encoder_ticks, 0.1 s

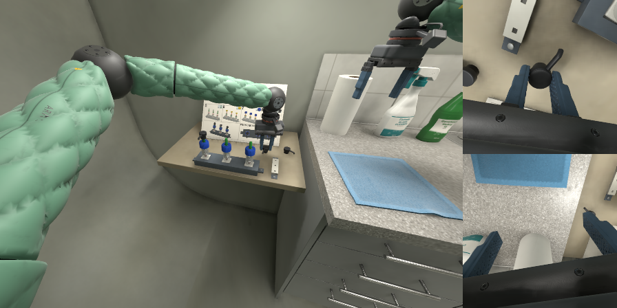R joints 133 74 -103 111 -69 111 -140, 599 -487 302, 0 0 -100, 0 100 0, 110. L joints 109 7 -106 92 109 -76 71, 712 -209 50, 0 0 -100, 16 99 0, 28. Torso joints 471. Camera 149 -13 426, 81 -6 -58, -8 -100 0
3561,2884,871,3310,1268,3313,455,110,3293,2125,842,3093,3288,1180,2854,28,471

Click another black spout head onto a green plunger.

3560,2885,870,3312,1267,3312,456,110,3327,2146,856,3119,3315,1163,2890,19,472
